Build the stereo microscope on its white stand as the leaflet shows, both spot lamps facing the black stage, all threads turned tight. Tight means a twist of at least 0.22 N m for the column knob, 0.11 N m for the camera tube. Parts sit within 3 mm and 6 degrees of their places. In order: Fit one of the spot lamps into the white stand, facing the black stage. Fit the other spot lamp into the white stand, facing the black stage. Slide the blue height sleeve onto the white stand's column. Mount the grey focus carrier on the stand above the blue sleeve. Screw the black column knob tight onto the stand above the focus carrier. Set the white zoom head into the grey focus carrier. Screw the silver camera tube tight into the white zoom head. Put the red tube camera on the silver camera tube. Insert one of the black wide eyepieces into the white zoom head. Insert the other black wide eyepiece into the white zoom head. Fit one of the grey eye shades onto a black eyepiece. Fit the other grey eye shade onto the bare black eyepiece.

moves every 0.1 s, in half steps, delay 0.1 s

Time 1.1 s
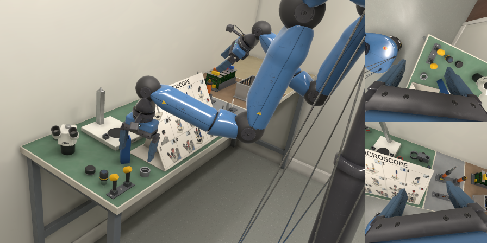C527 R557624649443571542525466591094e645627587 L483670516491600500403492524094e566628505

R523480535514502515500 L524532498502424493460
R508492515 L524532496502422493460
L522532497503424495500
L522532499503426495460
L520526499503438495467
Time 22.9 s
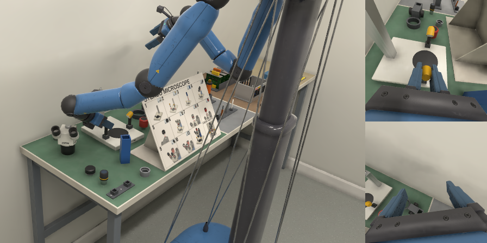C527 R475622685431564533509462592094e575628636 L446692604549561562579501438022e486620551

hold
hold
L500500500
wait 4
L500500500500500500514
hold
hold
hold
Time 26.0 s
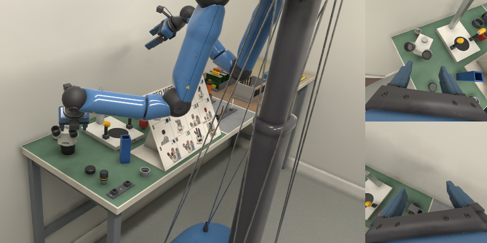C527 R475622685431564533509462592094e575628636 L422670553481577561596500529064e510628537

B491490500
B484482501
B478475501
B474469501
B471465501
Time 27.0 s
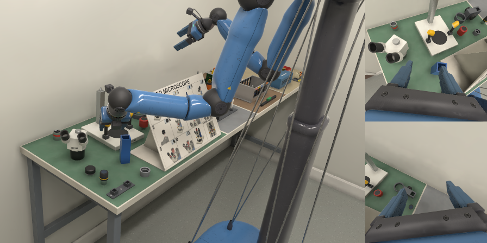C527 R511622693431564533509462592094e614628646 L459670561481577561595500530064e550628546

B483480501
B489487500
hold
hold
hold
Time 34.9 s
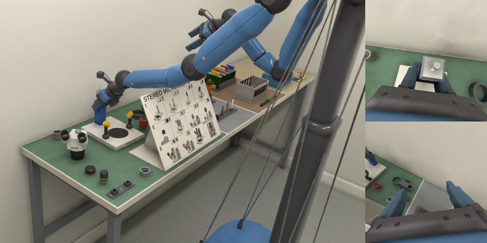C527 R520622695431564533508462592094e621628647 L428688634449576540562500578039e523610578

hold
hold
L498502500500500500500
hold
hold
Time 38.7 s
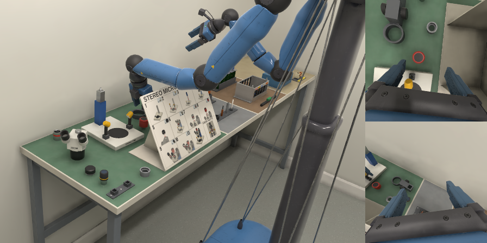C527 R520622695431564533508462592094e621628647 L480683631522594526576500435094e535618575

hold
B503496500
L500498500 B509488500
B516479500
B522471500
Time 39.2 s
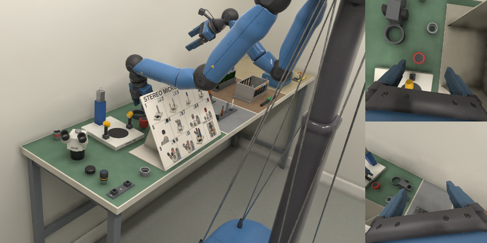C527 R520621698431564533508462592094e621628653 L480682634522594526576500435094e535618581

B527465500
B530461500
B531460500
B529461500
B527464500
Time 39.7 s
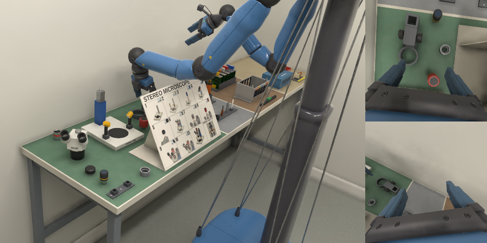C527 R519622726431564532508463592094e620628680 L479683662522594525576500435094e534618608

B524469500
B519475500
B513482500
B507491500
hold
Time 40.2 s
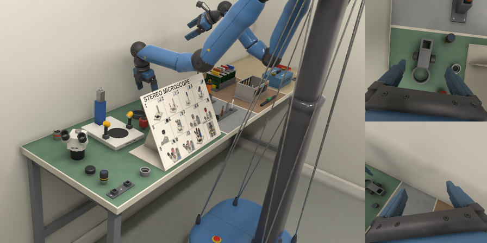C527 R519622744431564532508463592094e620628696 L479683680522594525576500435094e534618623

hold
hold
hold
hold
hold
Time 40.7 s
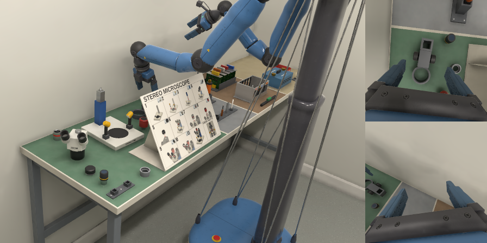C527 R519621742431564533508462592094e620628695 L479683678522594526576500435094e534618623

hold
hold
hold
L500502496
L500524500
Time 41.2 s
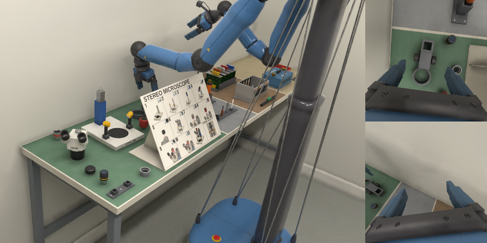C527 R519622743431564533508462592094e620628695 L479683679522594526576500435094e534618623

L498544502
L498546502
L498538502
L500520500502500500500
hold
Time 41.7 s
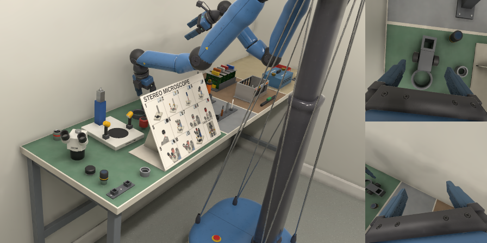C527 R519622743431564532508462592094e620628695 L478693680522594526576500435094e531616625

hold
hold
L500500500
hold
L502512506
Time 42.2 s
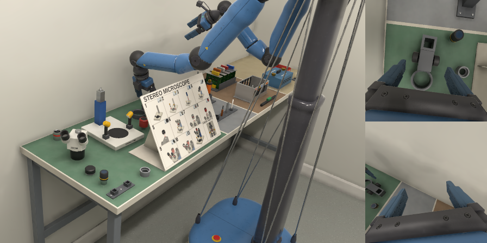C527 R519622743431564533508462592094e620628695 L478693679522594526576500435094e532617624

L508530512
L512544516
L513548518498500500500
L510544516
L508538512
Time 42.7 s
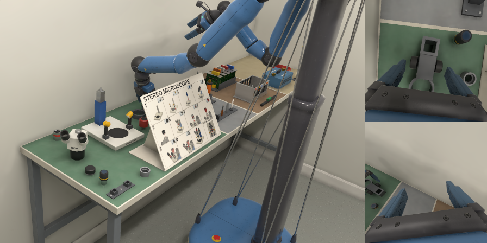C527 R519622743431564533508462592094e620628695 L481703683523594525576499435094e527612629

L506528508500500500460
L504514504500500500460
L502504502502500502460
L502500500500500502460
L500500500500500500490
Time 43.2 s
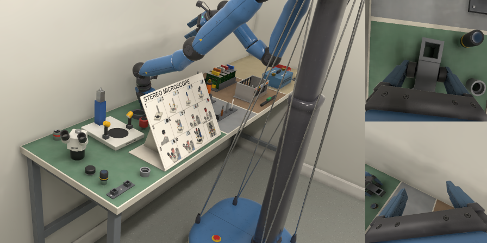C527 R519622743431564532508462592094e620628695 L482708684522594526576500435080e525610632

L502500500500500500490
L502500500500500500490
hold
hold
hold
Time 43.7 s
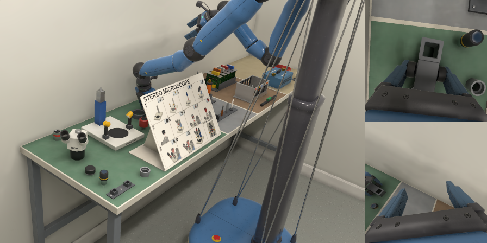C527 R519622743431564532508462592094e620628695 L482708684522594526576500435080e525610632

hold
hold
L502482500
L500458498500498500500
L488434488500484500500
L477420469500468500500
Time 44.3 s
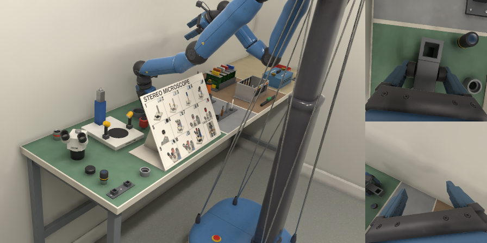C527 R518622743431564532508462592094e620628695 L482703684522594526577500437080e531616627

L462420449502454500500
L448426435502444500500
L442428428500440500500
L442428428500440500500
L442428428500440500500
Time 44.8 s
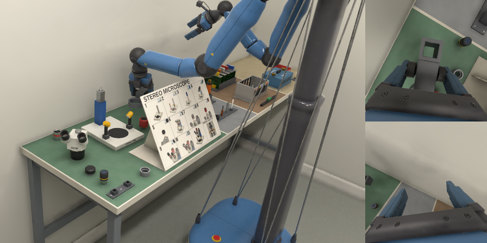C527 R519622743431564532508462592094e620628695 L470682667507594534598499481080e539622614

L442426426500440502500
L442426426500440502500
L444426426500440500500
L442426424500440500500
L440432422498440502500
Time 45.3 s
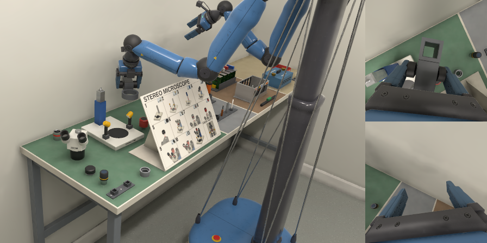C527 R519622743431564532508462592094e620628695 L454663647488594532592499538080e537622609

L440448418498442502500
L444470418500446500500
L458494435500458500500
L475512459500474502500
L489510482500488502500
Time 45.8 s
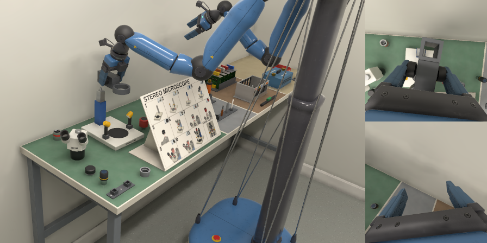C527 R519622743431564532508462592094e620628695 L440656627474594522564500577080e532620605

hold
hold
hold
L502496500
hold
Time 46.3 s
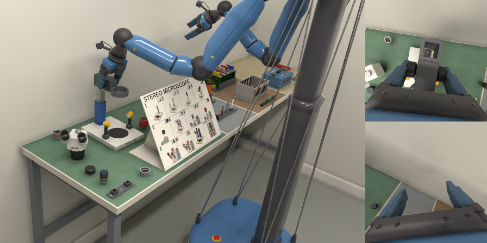C527 R519622743431564532508462592094e620628695 L439657626473594521562500579080e532620605

L502496500
hold
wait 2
L502500500
L502504500
L504506498
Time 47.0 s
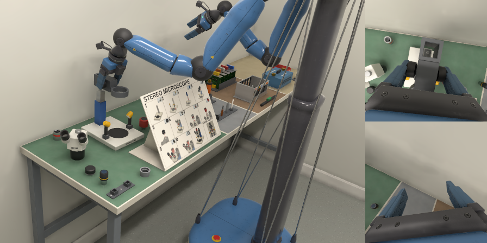C527 R519622743431564533508462592094e620628695 L439658626473594521562500579080e532620605

L504506498
L502508500
L502506500
L502506500
L502506500
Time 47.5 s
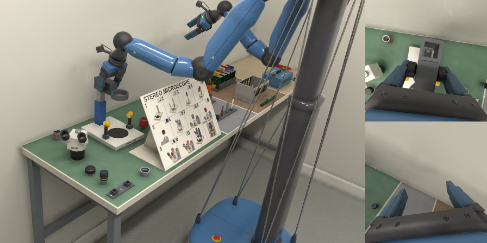C527 R519622743431564533508462592094e620628695 L439661626473594521562500579080e533621605

L502506500
L502506500
L502506500
L502506500
L502506500
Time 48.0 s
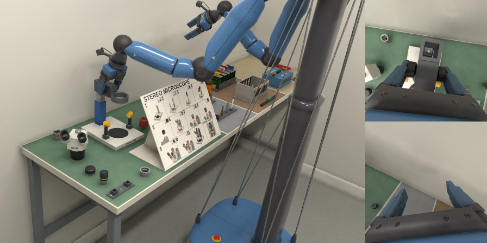C527 R519622743431564533508462592094e620628695 L439664626473594521562500579080e534621605

L502508500
L502506500
L502506500
L502506500
L502506500
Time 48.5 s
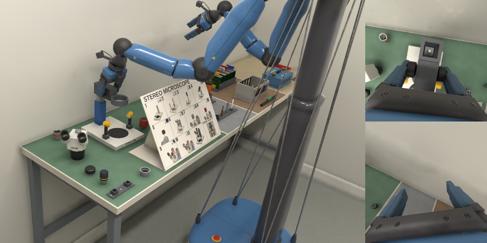C527 R519622743431564533508462592094e620628695 L439667626473594521562500579080e534621605

L502506500
L502506500
L502506500
L502506500
L502506500
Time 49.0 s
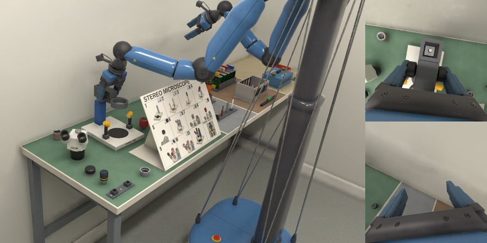C527 R519622743431564533508462592094e620628695 L439670626473594521562500579080e534621604

L502506500
L502506500
L502506500
L502506500
L502506500
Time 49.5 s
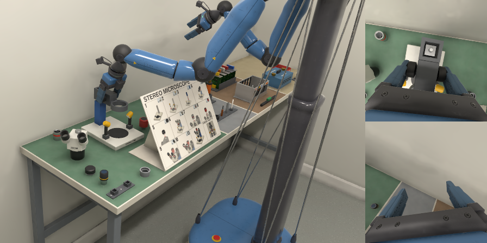C527 R519622743431564533508462592094e620628695 L439673626473594521562500579080e534621604

L502506500
L502504500
hold
hold
L502500500
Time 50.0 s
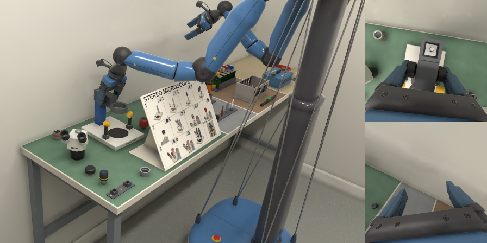C527 R519622743431564533508462592094e620628695 L439675626473594522562500579080e534621604

hold
L500496500500500500500
hold
hold
hold
L502496500
hold
hold
hold
L500498500500500500513
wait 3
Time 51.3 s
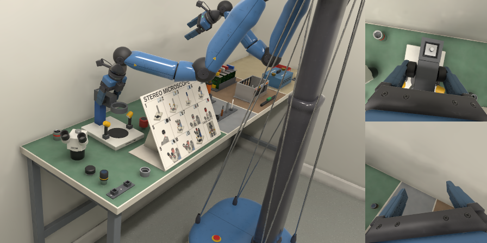C527 R519622743431564533508462592094e620628695 L439675626472594522562500579091e534621604

L502498498
L508482496498500500500
L514464492498502500500
L520454483498506498500
L519452473494512496500
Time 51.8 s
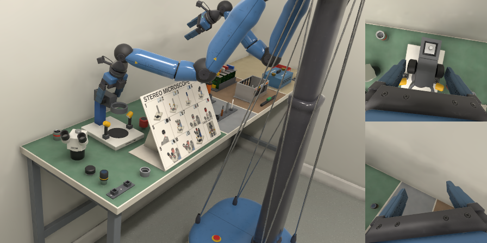C527 R519622743431564532508462592094e620628695 L441669624473594521563501578093e536622604

L515466460490522494500
L508484442486532490471
L506498418482544489500
L507506402478552487500
L509508394476556485500
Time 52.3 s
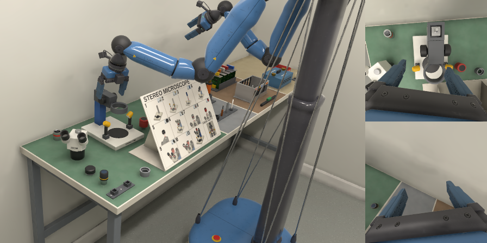C527 R519622743431564532508462592094e620628695 L444664608485598515583504555093e530620599

L509506394476556485500
L508504414480546489500
L504502442486532492500
L501500470492518496500
L502500490
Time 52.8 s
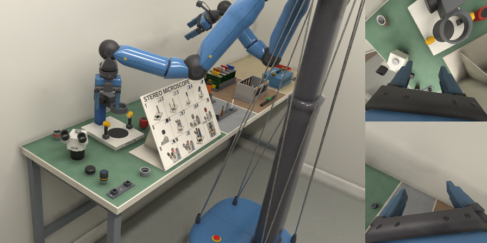C527 R519622743431564533508462592094e620628695 L446665585499600500599501516064e525616595

hold
hold
B499502500
B496507500
B492515499
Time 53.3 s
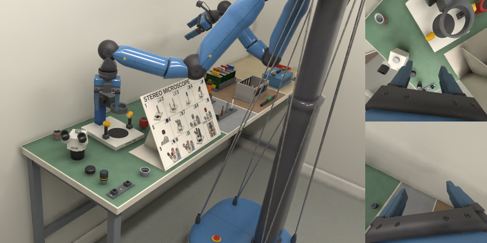C527 R519622743431564532508463592094e619628694 L446665584499600499599501515064e525616593

B488523499
B485530499
B483534499
B481537499
B481537499
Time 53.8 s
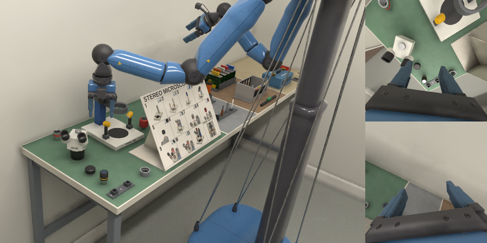C527 R516622724431564533509462592094e617628676 L442665565499600500599501515064e522616575

B482535499
B483531499
B486526499
B489521499
B494513499
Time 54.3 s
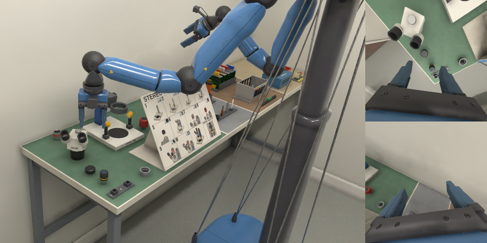C527 R514621705431564533509462592094e614628657 L440665547499600500599501515064e519616557

hold
hold
hold
hold
hold
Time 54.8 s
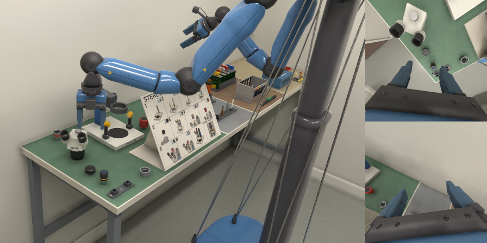C527 R514622706431564533509463592094e614628656 L439665548499600499599501514064e518616556

hold
hold
hold
hold
hold
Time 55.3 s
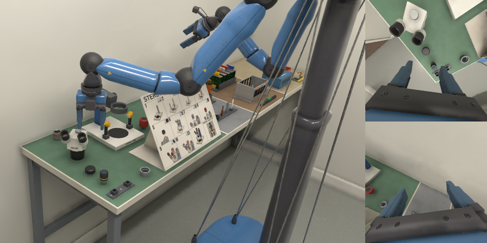C527 R514622704431564533509462592094e614628656 L439665547499600500599501515064e518616556

hold
R500508500e500508500 L500508500e500508500
R500522498e500524500 L500524498e500524500
R500538498e502538500 L500538498e500538500
R500548500e504542498 L500548500e502542500
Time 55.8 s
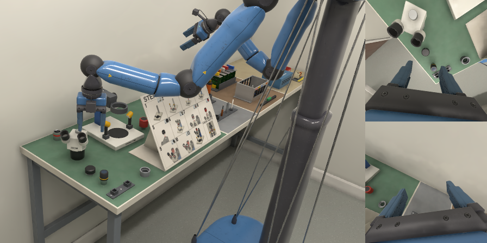C527 R514627705431564533509462592094e614633656 L439670547499600500599501515064e518621556

R500548500e506542498 L500550500e502540500
R500542500e502540500 L500542500e500540500
R500540500e500540500 L502538500e500540500
R502538500e500540500 L502538500e500540500
R502536500e500540500 L500538500e500540500
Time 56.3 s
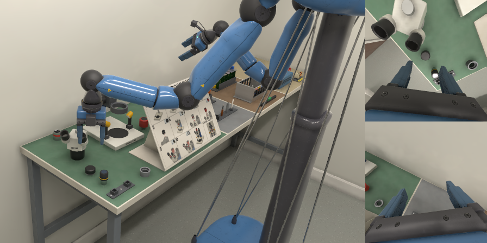C527 R514639705431564533509462592094e615644655 L439683547499600500599501515064e519632556

R500532500e496540502 L500534500e498540500
R500522500e492536504 L500522500e498536500
hold
R500500500
hold
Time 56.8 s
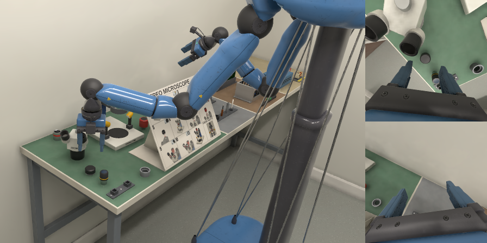C527 R514644705431564533509462592094e614651656 L439688547499600500599501515064e518639556

hold
hold
L500526496
L498550492
L500552492500498498500
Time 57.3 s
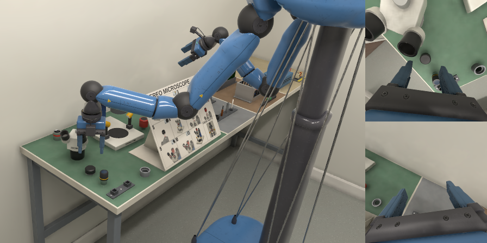C527 R514644705431564533509462592094e614651656 L439693546500600500599500515064e519639556

L500540494
L500522496
hold
hold
hold
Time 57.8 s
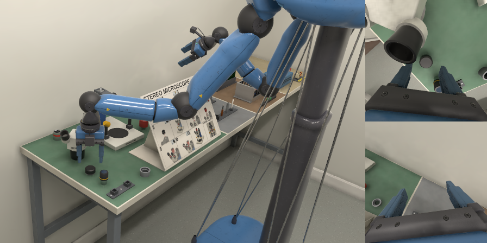C527 R514644705431564533509462592094e614651656 L439699545500600500599500515064e518639555

hold
L500500498
L498500498
hold
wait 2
L502524500
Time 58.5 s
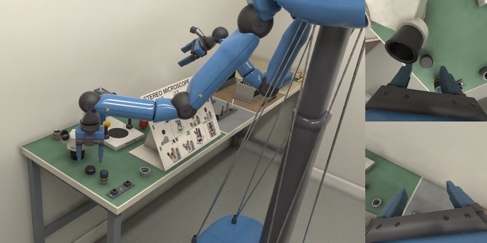C527 R514644705431564533509462592094e614651656 L439699545500600500599500515064e518639555

L502550502502500502500
L502554502
L500544500500500500460
L500526500500500500460
L500510500500500500460
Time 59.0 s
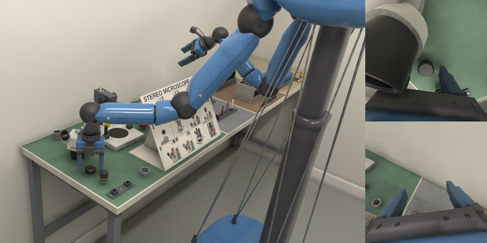C527 R514644705431564533509462592094e614651656 L439710545500600500599500515064e517638555

hold
L500500500500500502460
L502500500500500500463
hold
hold
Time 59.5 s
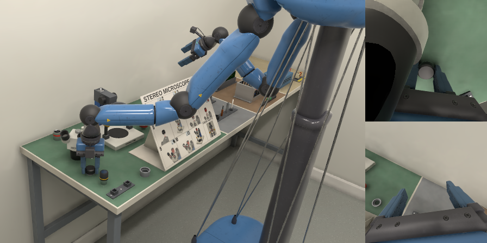C527 R514644705431564533509462592094e614651656 L439711545500600500599500515037e517638555

hold
hold
L498480502
L502456500500498502500
L520438495
L542430492
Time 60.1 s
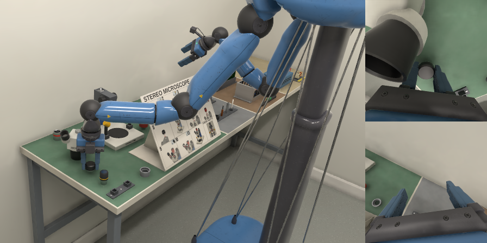C527 R514645705431564533509462592094e614651656 L441703545499600500599501516037e521640555

L566426490500500498500
L578428491500502498500
L547430520500506498500
L500434556500512498500
L459446576500518498500
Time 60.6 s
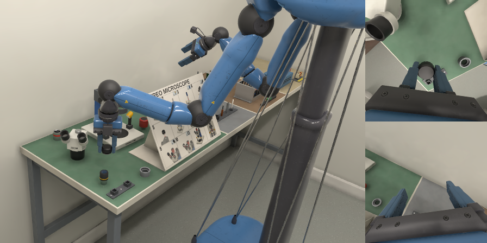C527 R514644705431564533509462592094e614651656 L453683549499600500599501511037e530645558

L435462585500522498500
L425468587500522500500
L427466585500522500500
L431464585502522500500
L433464589502522502500
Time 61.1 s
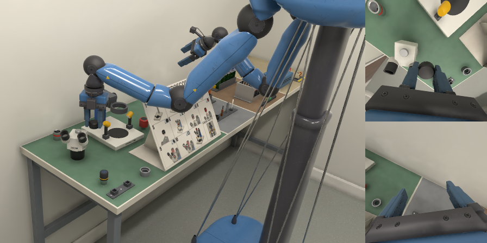C527 R514644705431564533509462592094e614651656 L433673573501600500600499490037e510634566

L446466594500522502500
L458466602500522502500
L474466607502522502500
L490466610502522500500
L508468610500522500500
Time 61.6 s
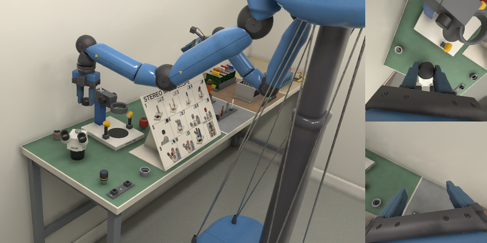C527 R514645705431564533509462592094e614651656 L424664601500600500595500469037e499621580

L522470609500518500500
L528472607500510500500
L528476603
L521492577
L514508548502500500500
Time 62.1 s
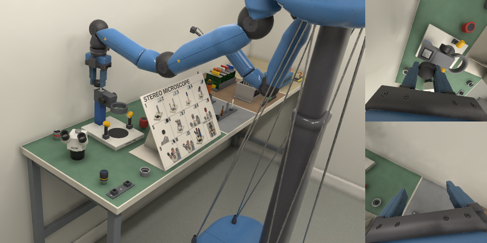C527 R514644705431564533509462592094e614651656 L430658629500600499592500461037e500615594

L505510522
hold
L500498498
hold
hold
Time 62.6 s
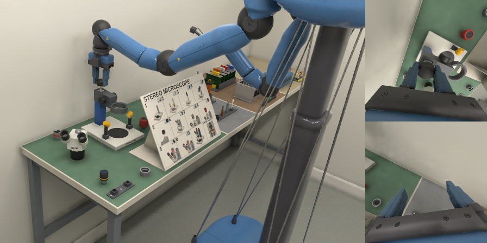C527 R514644705431564533509462592094e614651656 L431660632500600501592500461037e501615595

L502504498
L502508498
L502510496
L502510496
L500510498
